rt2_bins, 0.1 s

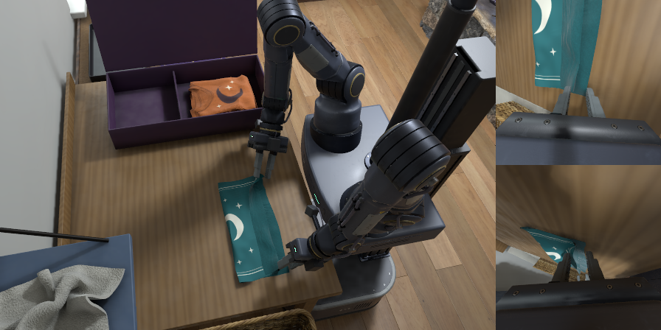R 315 -50 32, 30 68 -67, -91 0 -41, 27. L 315 236 30, 48 -9 -87, -88 0 -48, 27. Base. Camera 530 591 1040, -14 -55 -82, -98 21 3

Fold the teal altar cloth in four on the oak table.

0 128 128 128 128 128 128 192 128 128 128 128 128 128 192 128 128 128
